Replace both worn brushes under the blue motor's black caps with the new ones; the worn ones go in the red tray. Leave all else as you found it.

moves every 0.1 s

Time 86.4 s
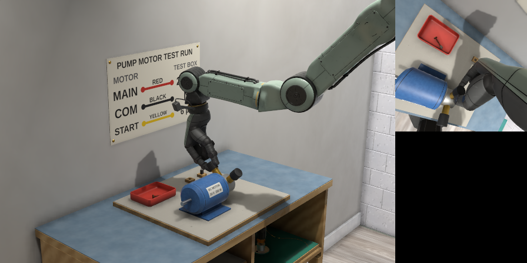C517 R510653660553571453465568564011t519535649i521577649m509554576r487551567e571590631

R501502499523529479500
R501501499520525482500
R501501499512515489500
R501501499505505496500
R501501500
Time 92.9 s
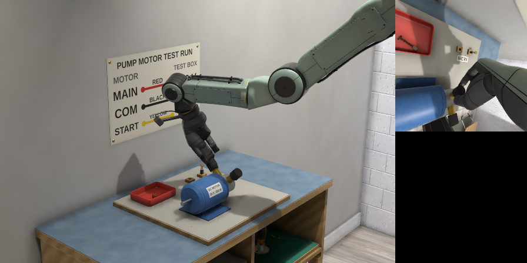C517 R511654660553571454501554584012t518535649i521576649m508554583r487549575e562583628

Rt501498499i499504500
Rt501497499i500505500
Rt497498500i503503500
Rt490501500i509500500
Rt485506500i515495500
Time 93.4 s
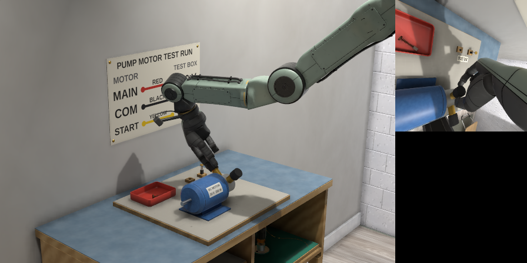C517 R511654660553571454501554584016t511532649i528581649m508554583r487549575e562583628

Rt485509500i514492500
Rt493510500i508491500
Rt503512499i499489498
Rt511515498i493486496
Rt513514498i492486495
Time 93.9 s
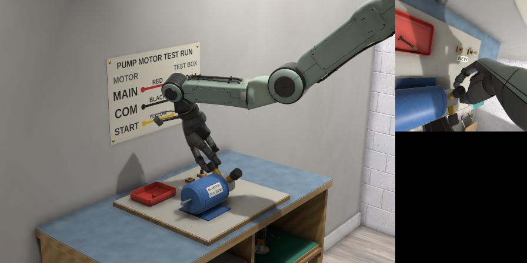C517 R511654660553571454501554584000t503545648i536570649m508554583r487549575e562583628

Rt514508500i494490497
Rt514508499i494490496
Rt514509498i493490495
Rt515510497i493489495
Rt515512496i493488495
